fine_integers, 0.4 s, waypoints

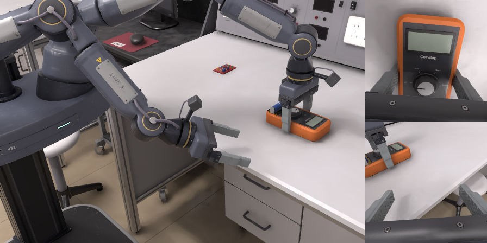R 543 321 48, 56 73 -39, 79 -61 0, 110. L 549 548 19, 1 0 -100, 0 -100 0, 82. Camera 1059 -277 609, -65 55 -52, 67 74 -7
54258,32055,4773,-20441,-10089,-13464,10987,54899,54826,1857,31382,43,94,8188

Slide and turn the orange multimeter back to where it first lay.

54259,32057,4771,-20439,-10090,-13464,10987,54835,54780,1724,31366,53,78,10988
